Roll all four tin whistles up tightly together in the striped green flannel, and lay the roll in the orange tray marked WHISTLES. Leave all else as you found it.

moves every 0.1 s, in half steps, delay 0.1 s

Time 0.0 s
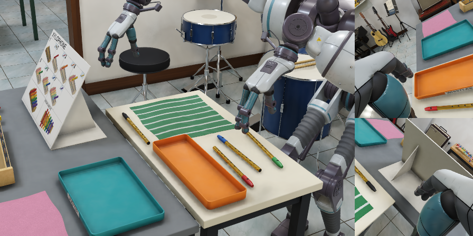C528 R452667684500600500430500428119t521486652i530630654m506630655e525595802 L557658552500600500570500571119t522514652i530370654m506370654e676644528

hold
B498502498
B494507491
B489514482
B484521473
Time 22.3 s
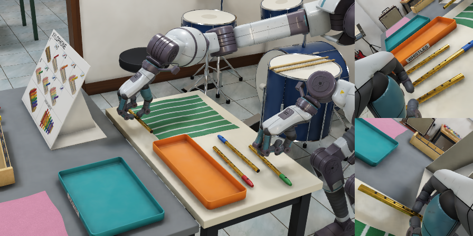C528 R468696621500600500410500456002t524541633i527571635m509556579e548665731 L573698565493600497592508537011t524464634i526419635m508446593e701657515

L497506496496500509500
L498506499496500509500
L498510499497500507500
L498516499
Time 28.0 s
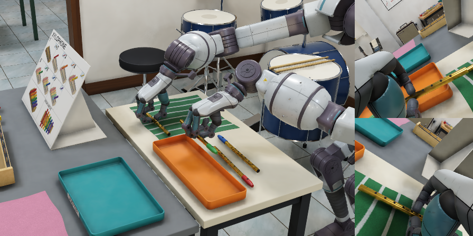C528 R482705633500600500410500457002t524541633i527571635m509556579e552672749 L518694583478597487584526548002t524459633i527430635m509444578e647666535

R500494500
R500494500t500499500i500501500
R500494500t500499500i500501500 L498500504
R500486500t500497500i499503500 L492500516
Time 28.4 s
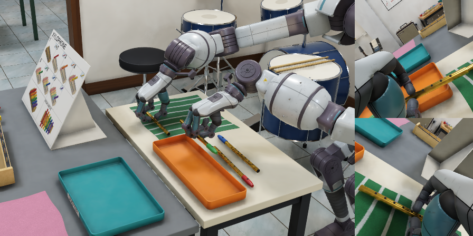C528 R482704633500600500410500457005t524539633i527573635m509556579e552672749 L518694583478597487584526548002t524459633i527430635m509444578e647666535

R499474502t500494500i499507500m500499504 L482502533
R493456510t500497500m500500507 L470504559e452504535
R485450526t500499500m500500507 L458504578e436502549
R470464554m500500508 L451502592e427502560
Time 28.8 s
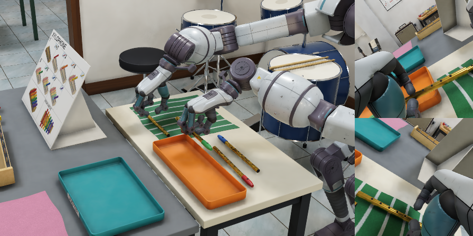C528 R481697635500600500410500457011t524536633i526579635m509555585e551668750 L512695593478597488584526548001t524459633i527430635m509444578e638667542

R455484580500498500500m500500506 L449504597e426504566
R447500597t500501500m500499506 L448506599e426504571
R446500598 L448504599e429502574
R447500597 L450504596e434500577
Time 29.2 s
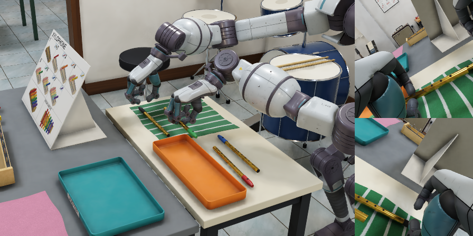C528 R472695650500600500410500456010t524536633i526580635m509555591e552666758 L503696611478597487584525548001t524459633i527430635m509444578e626667552

R448496595500498500500m500500501 L451504594e438500579
R450496589 L452504590e443498577
R453500584 L457510581e453500571
R463500564 L470524552e472508549
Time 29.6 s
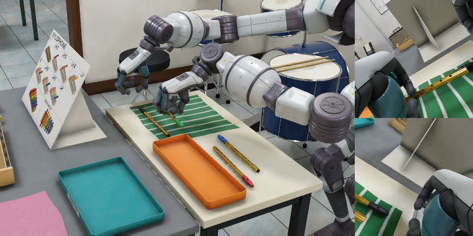C528 R462694669500600500411500455010t524537633i526580635m509554593e555664768 L493697629478597487584525548001t524459633i527430635m509444578e613667568

R474500545499500502500 L485540522e493518523
R490500520 L496542500e504520506
R497498507 L496530494
L499516497
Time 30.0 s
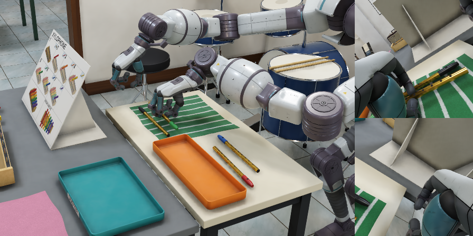C528 R457694677499600500411499455010t524537633i526580635m509554593e556663773 L490704634478597487584525548001t524459633i527430635m509444578e610670575

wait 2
L500500500
Lt501495498i501505497
Lt500498499i500502499
L500496500t500501500i500499500
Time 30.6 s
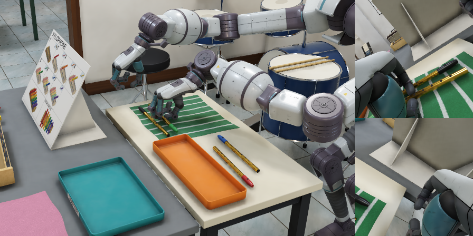C528 R457694677499600500411499455010t524537633i526580635m509554593e556663773 L490705634478597487584526548002t524459633i527430635m509444578e610671575

hold
L500494500t500501500i500499500
L500496500t500501500i500499500
L500492500t500503500i499497500
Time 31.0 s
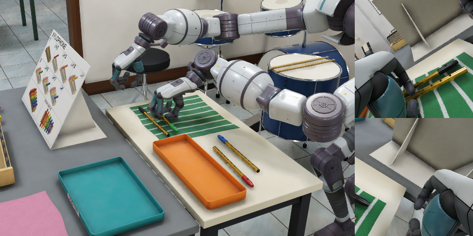C528 R457694677499600500411499455010t524537633i526580635m509554593e556663773 L490704634478597487584526548004t524461633i527428636m509444578e610670575

L500480500t501507501i499491499m500501504
L502466496t501509501i499489500m500502508
L516456485t500510501i498488500m500501511
L535456468501502498500t500508501i499491500m500501509e518480458
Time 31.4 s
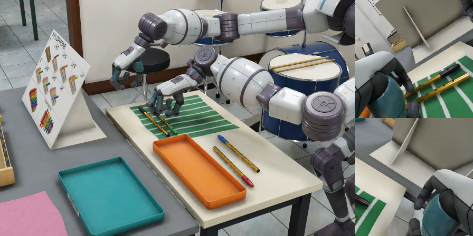C528 R457694677499600500411499455010t524537633i526580635m509554593e556663773 L490701634478597487584526548013t524467634i526420635m509446582e610669575

L556472447503502495500t500503499m500500507e538488434
L573488431503502493500e556498420
L584502423503502493500m500499502e569508416
L586502424503504493500e574506416
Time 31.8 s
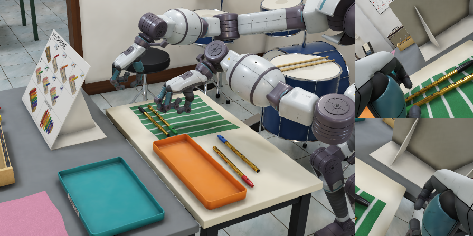C528 R457694677499600500411499455010t524537633i526580635m509554593e556663773 L502694622480597489585523547023t524473633i525412635m509446592e621667559

L586502424503504493500e577504419
L586502424503502493500e581502424
L584502423503502493500e584500427
L584504423504502491500e587498431
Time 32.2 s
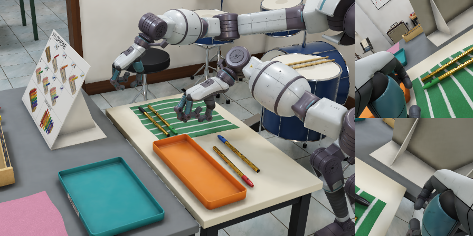C528 R457694677499600500411499455010t524537633i526580635m509554593e556663773 L520695607483598491587519546024t524473633i525412635m509446593e637668543

L584504423504504491500e589494434
R500500500 L583500424503504493500e594490439
L582506426503502495500e593490445
L577508433
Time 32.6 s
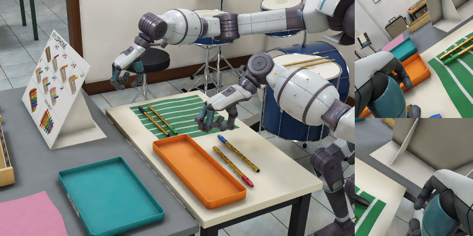C528 R457694677499600500411499455010t524537633i526580635m509554593e556663773 L535695594487599494589515544024t524473633i525412635m509446593e651667533

L559508446
L540506464
L519506483
L507502495499500497500
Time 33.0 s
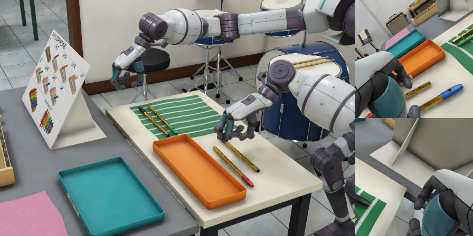C528 R457694677499600500411499455010t524537633i526580635m509554593e556663773 L548697582488599495589513544024t524473633i525412635m509446593e668667525

L500500500
hold
L501502498t500498500i500502500
L507514495500502500500t500495500i500505500
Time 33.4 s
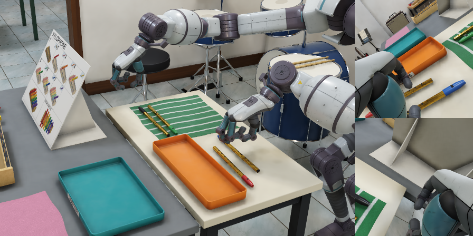C528 R457694677499600500411499455010t524537633i526580635m509554593e556663773 L548697582489599494589513544024t524473633i525412635m509446593e668666525

L511528490500504500500
L511540492t500496500i501505500
L504542495i501505500e516512499
L500534500i501505500e509508500
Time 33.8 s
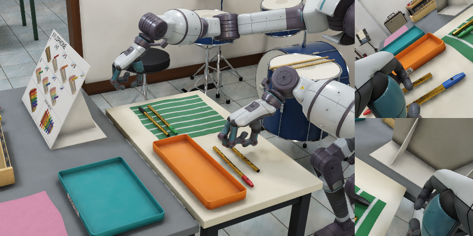C528 R457694677499600500411499455010t524537633i526580635m509554593e556663773 L550703580489599494590513542016t524468633i526417635m509446593e672669524

L500524500t500498500i500505500
L500514500503500495500t500497500i500505500
L498506499505500489500t500496500i500505500
L496506498507500486500i501505500
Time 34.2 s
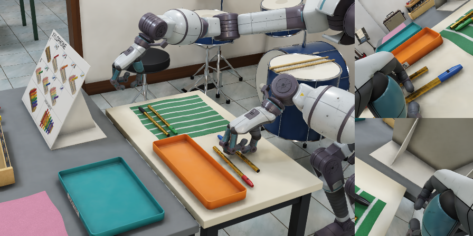C528 R457694677499600500411499455010t524537633i526580635m509554593e556663773 L550706580490599495590511542011t524465633i526423635m509446593e672669524

L496504498506500487500t500497500i501505500
L499504497504500491500t500497500i501505500
Lt500496500i500504500
Lt500499500i500501501
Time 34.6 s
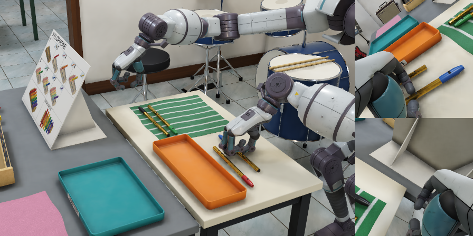C528 R457694677499600500411499455010t524537633i526580635m509554593e556663773 L550707580499600499590501543004t524462633i528429635m509446593e669668525

Lt500498499i500501499
L500502500t501496498i501503498m500500496
Lt501494497i501505497
Lm500500496
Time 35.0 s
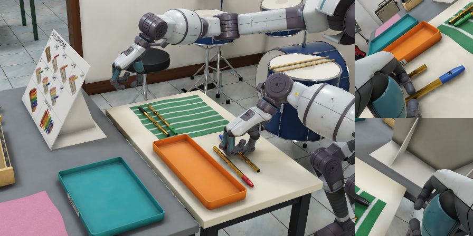C528 R457694677499600500411499455010t524537633i526580635m509554593e556663773 L550707580499600499590501543002t524460632i528430634m509445590e669669525

Lt501494498i501506498m500500496
L499490502m500500496
L500478500m500500496
L500468500t501493498i501506498m500500496
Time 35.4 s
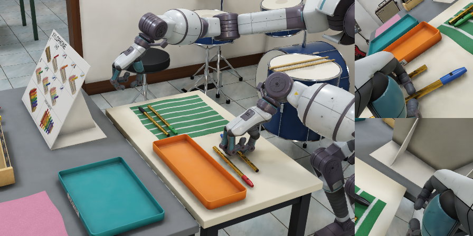C528 R457694677499600500411499455010t524537633i526580635m509554593e556663773 L550705580499600499590501543002t524460632i528431635m509445585e669668525

L500464500
L500462500m500500496e494480495
L500464500e494480495
L500476500e495486497
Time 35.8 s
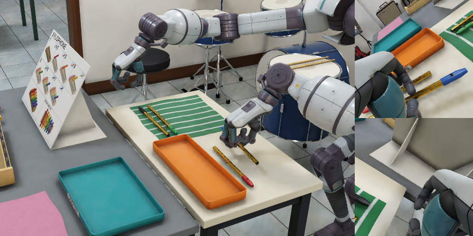C528 R457694677499600500411499455010t524537633i526580635m509554593e556663773 L550699580499600499590502543001t524460633i528430635m509445581e668666525

Lm500499498
hold
hold
L486500515499498502500
L468498534497498505500
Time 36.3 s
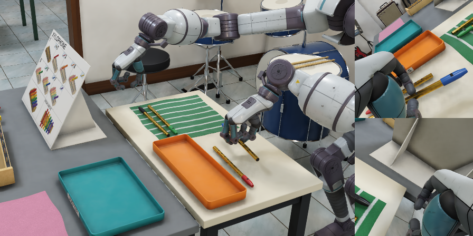C528 R457694677499600500411499455010t524537633i526580635m509554593e556663773 L550697580499600499590502543002t524460633i528430635m509444579e666664525

L447496559497498507500
L433494574495496511500e414508545
L424492588493496510500e402506555
L423492592492496512500e402506562
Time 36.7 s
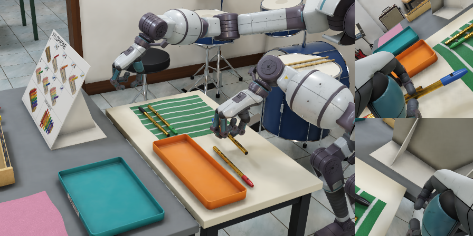C528 R457694677499600500411499455010t524537633i526580635m509554593e556663773 L539696592493600497589508545002t524460633i528430635m509444579e650666533

L423492592494496513500e405508568
L422494589494496513500e411508570
L421492591494496513500e413504576
L421494591494496513500e415502579
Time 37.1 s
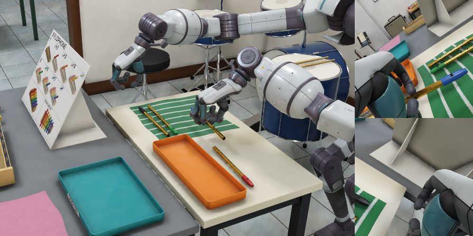C528 R457694677499600500411499455010t524537633i526580635m509554593e556663773 L522694611486599492587516547002t524460633i528430635m509444579e631667548

L421494591494496513500e421498582
L422498589494498513500e426498584
L425510586496498509500e434500586
L432524576e443504581
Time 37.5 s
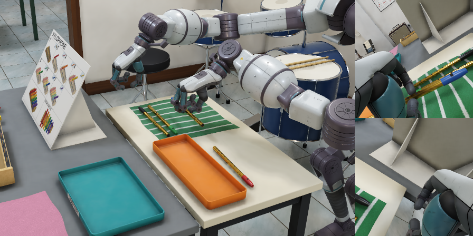C528 R457694677499600500411499455010t524537633i526580635m509554593e556663773 L506693629479597488584524548002t524460633i528430635m509444579e616667565

L451540552
L471550524
L488548503
L496536498
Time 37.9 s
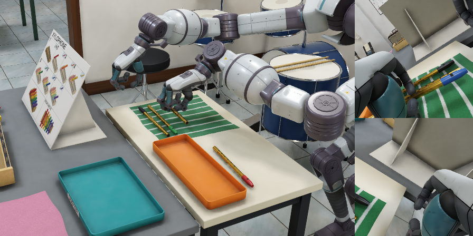C528 R457694677499600500411499455010t524537633i526580635m509554593e556663773 L497701638478597487584525548002t524460633i528430635m509444579e611670574

L500520500
L500508500
hold
hold
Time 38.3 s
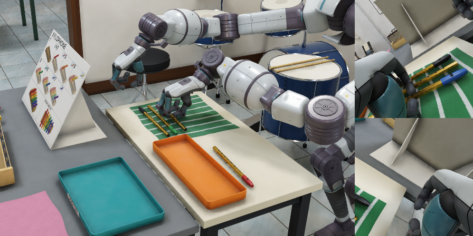C528 R457694677499600500411499455010t524537633i526580635m509554593e556663773 L497705638478597487584526548002t524460633i528430635m509444579e612672574

L500498500t501495498i500505497
L500496500t500498499i500502499
L500496500t500501500i500499500
L500496500
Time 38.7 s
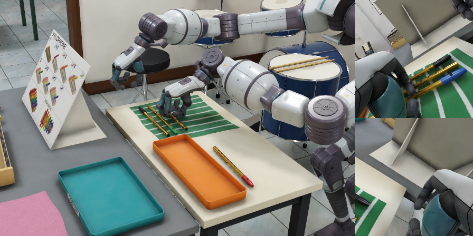C528 R457694677499600500411499455010t524537633i526580635m509554593e556663773 L497704638478597487584526548003t524461633i528430635m509444579e612672574

L500496500t500501500i500499500
L500492500t500501500i500499500
L500478500t500503500i500497500e495484496
L502464496t500507501i499491499m500501504e495476491
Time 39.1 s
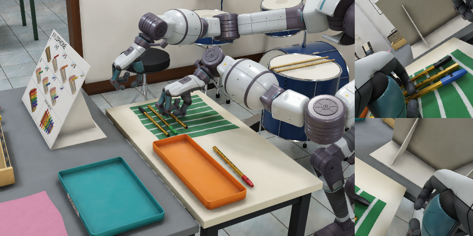C528 R457694677499600500411499455010t524537633i526580635m509554593e556663773 L497703638478597487584526548006t524462633i528428636m509444579e611671574

L514454480501502498500t500509501i498488500m500500507e505476476
L531456459502502496500t500510501i498487500m500500507e521480457
L549468430503502493500t500510501i498488500m500500508e541488433
L561484414504504491500t498510507i498489503m500500507e559496419
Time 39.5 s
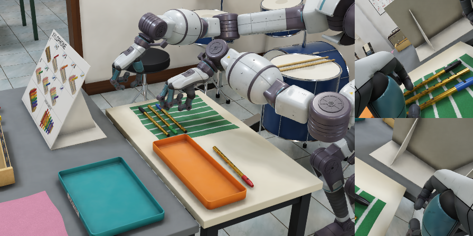C528 R457694677499600500411499455010t524537633i526580635m509554593e556663773 L501695633479597488585524548022t524472634i526415635m509445585e613667569

L566496405505504489500t496511513i497490508m500501506e569500416
L566496405505504489500t498509515i497491512e573498417
L565496407506504487500t500509512i498493515e576496421
L567496406506504487500t502506507m500500501e578494425
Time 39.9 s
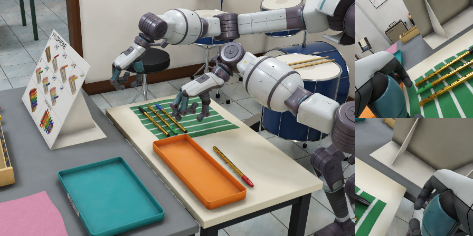C528 R457694677499600500411499455010t524537633i526580635m509554593e556663773 L516693612486599492588516545043t521486650i522400648m509446592e630666549

L567494406505504489500t502502503i500497506e581490428
L567494406505504489500t500499501i500497502e584490432
L566494405505504489500t499500501e583488438
L565496407505504489500t499501500e586486441
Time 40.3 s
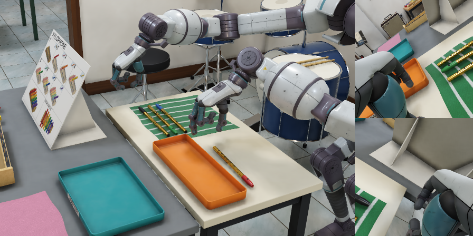C528 R457694677499600500411499455010t524537633i526580635m509554593e556663773 L530692593492600496590508543046t522488653i522396654m509446593e647664535

L565496407505504489500e589484445
L567496408505506489500e588484451
L566500410504504491500e590486457
L560506418e584488463
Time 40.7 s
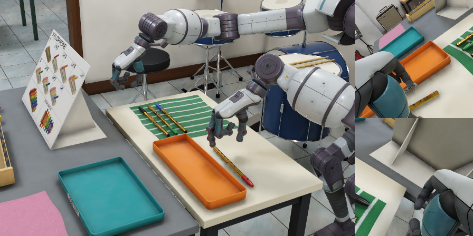C528 R457694677499600500411499455010t524537633i526580635m509554593e556663773 L544692574499600500592501540048t522489653i522395655m509446593e665661524

L547506434
L532506456
L517504479
hold
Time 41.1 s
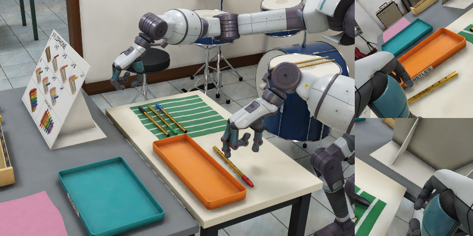C528 R457694677499600500411499455010t524537633i526580635m509554593e556663773 L551693564499600500592501540048t522489653i522395655m509446593e676660520

L498500499
L498500499
hold
hold
L499516502
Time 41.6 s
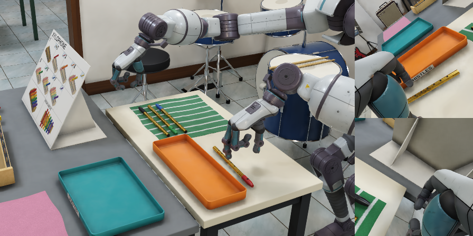C528 R457694677499600500411499455010t524537633i526580635m509554593e556663773 L551693564500600500592500540048t522489653i522395655m509446593e676660520

L499532502
L501544503
L504540502
L513528506
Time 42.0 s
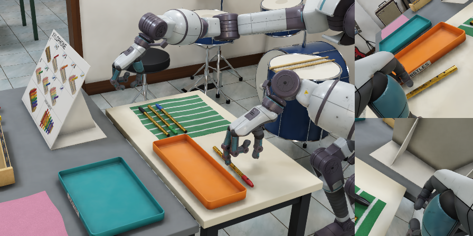C528 R457694677499600500411499455010t524537633i526580635m509554593e556663773 L551700564500600500592500540048t522489653i522395655m509446593e677664521

L522512510
L516498508
L505492503
hold
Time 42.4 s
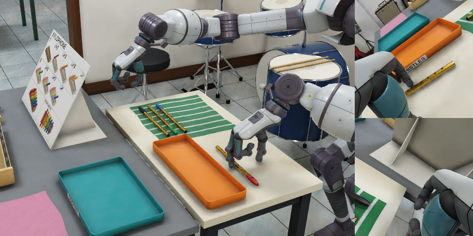C528 R457694677499600500411499455010t524537633i526580635m509554593e556663773 L554701566499600500592501540048t522489653i522395655m509446593e679664520

hold
hold
hold
L498498499t500499499i500502498e498492499
L496498498t500495494i500505493
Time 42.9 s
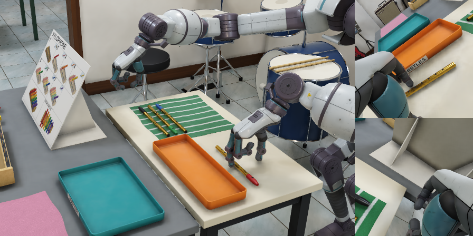C528 R457694677499600500411499455010t524537633i526580635m509554593e556663773 L554701566500600500592500540048t522489653i522395655m509446593e679664520

L493500497500498500500t500494492i500505492
L489502495i501504492
L485502495500498500500t500498495i501504492
L485502495500498500500t502496492i502504492
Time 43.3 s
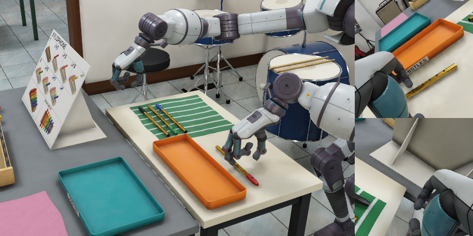C528 R457694677499600500411499455010t524537633i526580635m509554593e556663773 L552700565500600500591500541038t522483645i522402645m509446593e677664521

L485506495t502495490i502504492
L487510494500498500500t501495491i501504494
L489512495t501496494i501504496
L493514497t500496497i500504498
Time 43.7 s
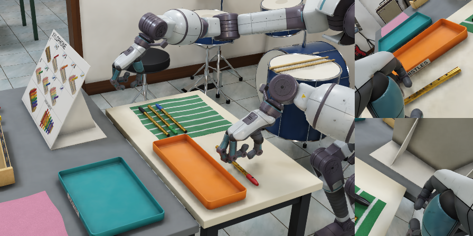C528 R457694677499600500411499455010t524537633i526580635m509554593e556663773 L549702564500600500591500542030t524477635i524408636m509446593e675665522

L495514497i500505500
L498516499t500498500i500505501
L500514500t500498500i500505500
L502512501t501496500i501505500
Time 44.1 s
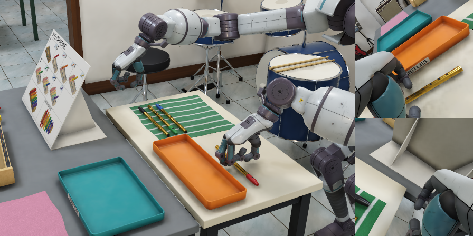C528 R457694677499600500411499455010t524537633i526580635m509554593e556663773 L548705563500600500591500542023t524474633i525414636m509446593e675666522

L500510500t500495500i500505500
L500510500i500505500
Lt500497500i501505500
Lt500497500i501505500
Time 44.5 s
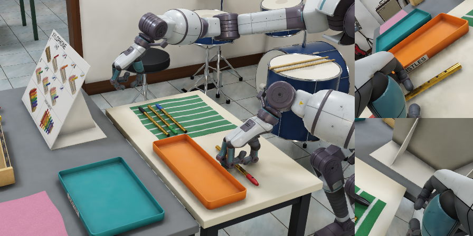C528 R457694677499600500411499455010t524537633i526580635m509554593e556663773 L548707563500600500591500542017t524469633i526419635m509446593e676667522

Lt500497500i500505500
Lt500496500i500504501
Lt500496500i500504501
Lt500496500i501504501
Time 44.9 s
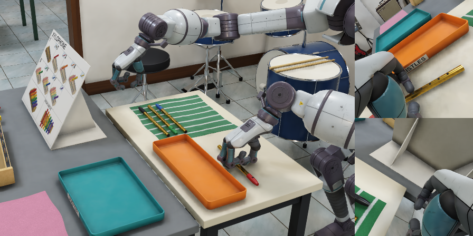C528 R457694677499600500411499455010t524537633i526580635m509554593e556663773 L548707563500600500591500542009t524465633i527425635m509446593e676667522

Lt500496500i501505500
Lt500496500i501505500
Lt500496500i500505500
Lt500499499i500501500
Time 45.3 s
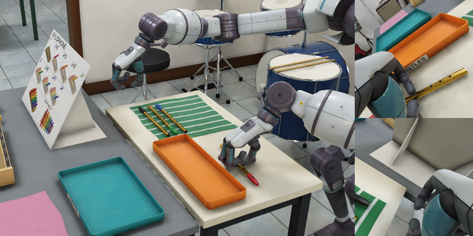C528 R457694677499600500411499455010t524537633i526580635m509554593e556663773 L548707563500600500591500543003t524461634i528429635m509446593e676667522

Lt500497498i500503498m500500497
Lt501494497i501505497m500501496
L500494500t501493497
L500480500t501492497i501506497m500500496
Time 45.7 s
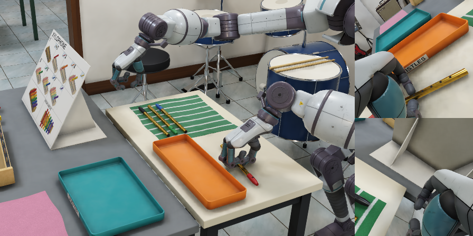C528 R457694677499600500411499455010t524537633i526580635m509554593e556663773 L548707563500600500591500543002t524460633i527430635m509446590e676667522

L500468500m500500496e493482497
L500462500i501507497m500500496e493478497
L500462500m500500496e493480497
L500464500
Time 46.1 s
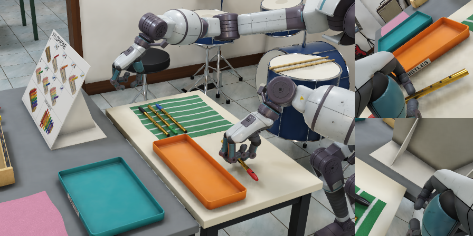C528 R457694677499600500411499455010t524537633i526580635m509554593e556663773 L548701563500600500591500542001t524460633i527430635m509446585e675663522

L500478500m500500496
hold
Lm500500497
hold
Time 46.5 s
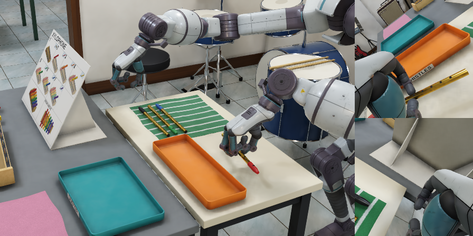C528 R457694677499600500411499455010t524537633i526580635m509554593e556663773 L548697563500600500591500542001t524460633i527431635m509446581e674662521

L498500504m500499498
L490500517499498502500
L479500539498498504500
L465500568497498505500
